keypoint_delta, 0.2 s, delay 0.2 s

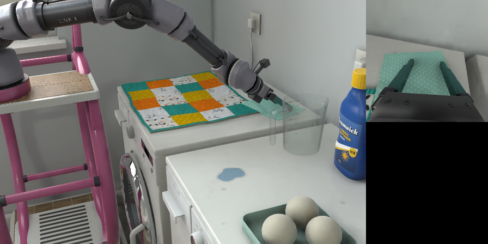R 314 574 1351, 72 61 33, 42 0 -91, 70. Camera 1442, -2 42 91, 100 4 0

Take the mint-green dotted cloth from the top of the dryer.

R500506499501498501501498501
